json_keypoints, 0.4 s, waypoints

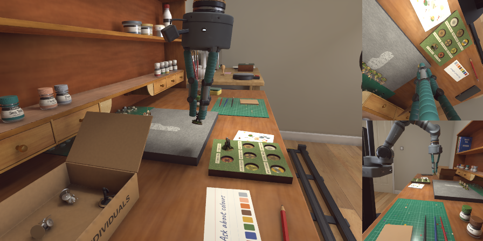R 587 10 109, 8 2 -100, -99 -7 -8, 14. Base. Camera 489 464 245, 28 -90 -32, -96 -29 -2
{"arm": {"points": [577.2, 7.3, 228.4, 603.8, 11.1, 110.2, 569.6, 8.6, 107.5]}, "base": [0.0, 0.0, 0.000]}

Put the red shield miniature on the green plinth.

{"arm": {"points": [544.4, 34.2, 227.9, 559.7, 26.5, 108.2, 534.2, 43.0, 107.7]}, "base": [0.0, -0.2, 0.000]}
